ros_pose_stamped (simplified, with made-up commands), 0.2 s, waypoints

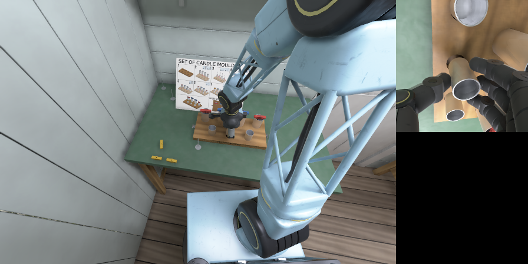R 508 3 69, 18 -18 -97, 97 -13 20, 35, tips 0 -28 175, 30 19 176, 0 30 178, -30 18 176. Base. Camera 13 200 746, 58 -3 -82, -5 -100 0
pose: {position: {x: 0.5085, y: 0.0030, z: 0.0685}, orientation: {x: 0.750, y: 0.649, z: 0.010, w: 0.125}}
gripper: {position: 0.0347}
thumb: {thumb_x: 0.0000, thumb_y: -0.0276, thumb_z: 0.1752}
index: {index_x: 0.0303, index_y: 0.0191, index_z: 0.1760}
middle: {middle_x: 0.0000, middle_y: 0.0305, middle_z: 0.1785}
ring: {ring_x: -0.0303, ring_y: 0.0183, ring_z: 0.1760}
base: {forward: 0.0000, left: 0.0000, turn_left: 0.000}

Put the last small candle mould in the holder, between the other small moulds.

pose: {position: {x: 0.5064, y: 0.0027, z: 0.0605}, orientation: {x: 0.750, y: 0.649, z: 0.010, w: 0.126}}
gripper: {position: 0.0202}
thumb: {thumb_x: 0.0000, thumb_y: -0.0181, thumb_z: 0.1720}
index: {index_x: 0.0303, index_y: 0.0190, index_z: 0.1760}
middle: {middle_x: 0.0000, middle_y: 0.0149, middle_z: 0.1745}
ring: {ring_x: -0.0303, ring_y: 0.0182, ring_z: 0.1761}
base: {forward: 0.0001, left: 0.0000, turn_left: 0.000}
